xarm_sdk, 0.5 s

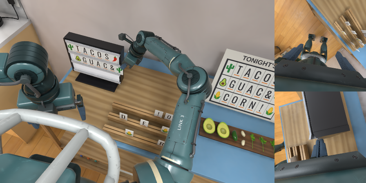R 634 -249 195, 24 38 -89, 85 -52 0, 1. L 289 -7 380, 0 0 -100, 0 -100 0, 110. Base. Camera 15 -125 832, 57 -19 -80, -24 -97 7
right.set_servo_cartesian([634.2, -249.0, 195.3, 179.9, -26.7, 58.7])
right.set_gripper_position(10)
left.set_servo_cartesian([288.8, -6.8, 379.6, 179.9, 0.0, 0.1])
left.set_gripper_position(850)
base.move(0.0, 0.0, 0.0)

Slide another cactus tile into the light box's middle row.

right.set_servo_cartesian([634.6, -249.7, 195.1, 179.9, -26.8, 58.6])
right.set_gripper_position(111)
left.set_servo_cartesian([288.6, -7.2, 379.5, 179.9, 0.0, 0.1])
